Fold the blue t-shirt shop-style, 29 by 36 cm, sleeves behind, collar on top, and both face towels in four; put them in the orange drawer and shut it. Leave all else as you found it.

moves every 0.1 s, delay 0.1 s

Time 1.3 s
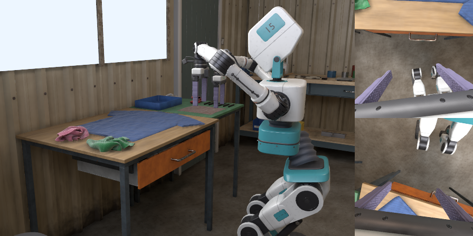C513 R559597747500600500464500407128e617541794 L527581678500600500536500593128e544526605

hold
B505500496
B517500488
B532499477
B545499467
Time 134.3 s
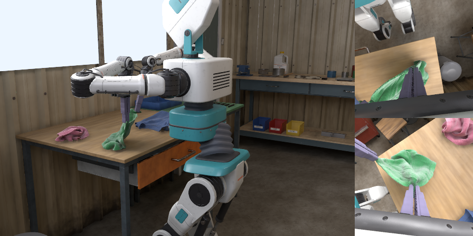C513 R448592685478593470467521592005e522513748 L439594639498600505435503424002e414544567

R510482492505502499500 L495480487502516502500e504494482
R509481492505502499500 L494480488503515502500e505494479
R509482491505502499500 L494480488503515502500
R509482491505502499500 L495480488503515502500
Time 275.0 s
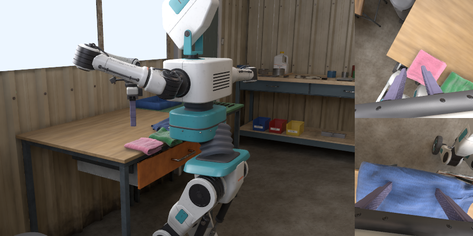C513 R526622751500600500451500413124e601552744 L449599638500600502486498599043e418519569

R500477495500513500478
R500483494500516500500
R501483495500517499490
R501483495499518499500
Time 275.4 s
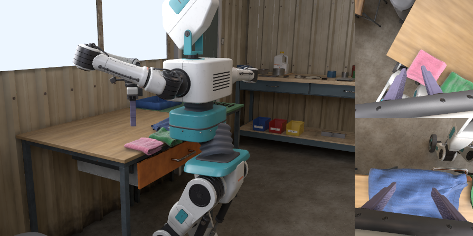C513 R527611749500600500435500424093e601552744 L449599638500600502486498599043e418519569

R501484494499517500489
R501484494500517500500
R501484495500517500489
R501484495500517500500e496502502
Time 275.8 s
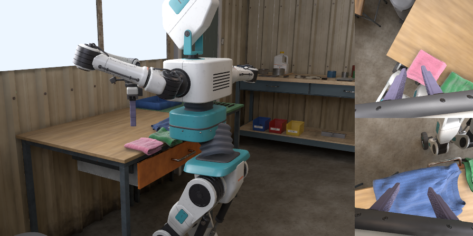C513 R527604747500600500417500444072e601551745 L449599638500600502486498599043e418519569

R501485495500515500500
R500491497500509500500
R500497498
hold
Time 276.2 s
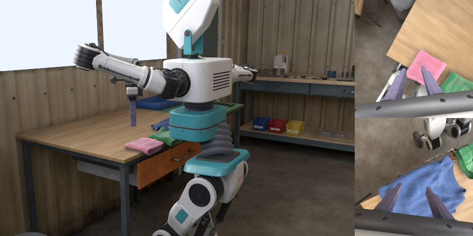C513 R527598745500600500408500460070e600552745 L449599638500600502486498599043e418519569

hold
hold
B499500506
B497500515
B494500526
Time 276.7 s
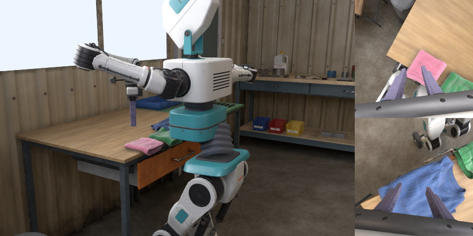C513 R526598745500600500409500458070e598552746 L449599637500600502485498599043e420519567

R500500500 B491500536
B489500546
R499500500 L500500499 B488499554
B487499561
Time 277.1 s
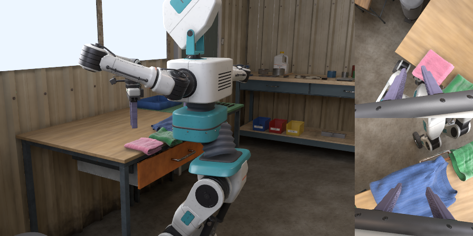C513 R515598741500600500415500448070e584552752 L452599625500600502473498596043e433519550

B485499567
B484499572
L501499499 B483499576
B483499577
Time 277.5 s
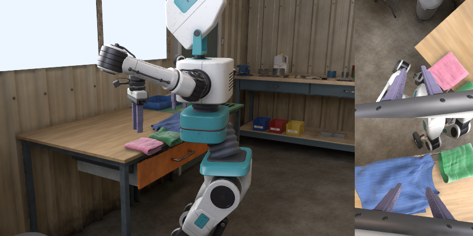C513 R497598732500600500428500431070e562552758 L460599605499600502453498588043e458519527

L500500500 B482499577
B483498576
B484498574
B485499569
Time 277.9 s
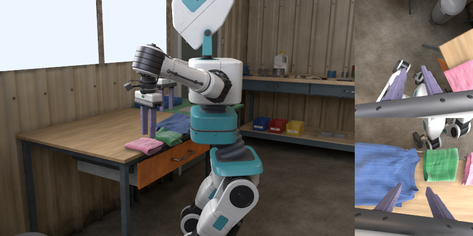C513 R480598718500600500446500416070e537552758 L475599585499600502434498575043e491519509

B486500563
B487500556
B489499549
B491499540
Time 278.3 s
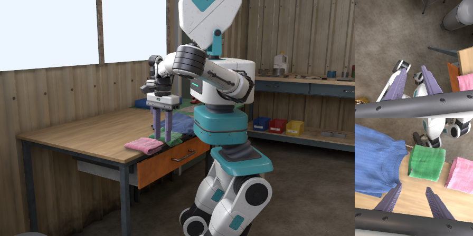C513 R469598704500600500463500407070e519552754 L489599572499600502421498561043e517519501

L499500501 B493500530
R501500500 B496500519
B498500508
R500501501 B494500501
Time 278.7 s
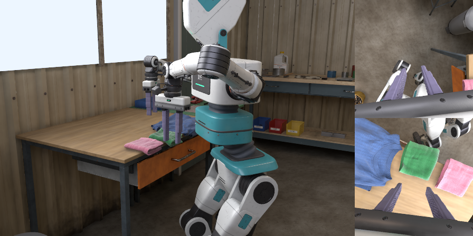C513 R466598697500600500471500404070e512552752 L495599568498600501416498554043e527519500

B484500499
B470500500
B458500500
B448500500
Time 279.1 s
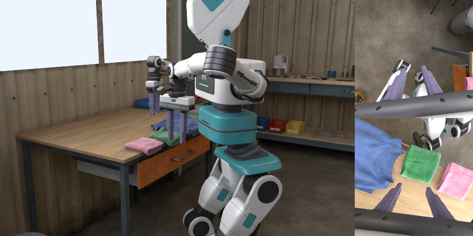C513 R474599700500600500470500404070e524552756 L504599571499600501416498554043e538519503

B442500500
B439500500
B440500500
B444500500
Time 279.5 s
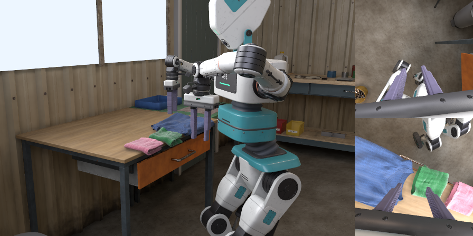C513 R499599708500600500470500404070e549552764 L528599579499600501416498554043e563519511

B451500500
R499500500 B461500500
B472500500
B485500500
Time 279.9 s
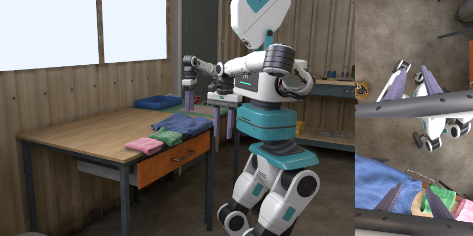C513 R519598715500600500470500404070e567552770 L548598585498600501416498554043e580519517

B496500498
B499500490
B497500480
B493500469
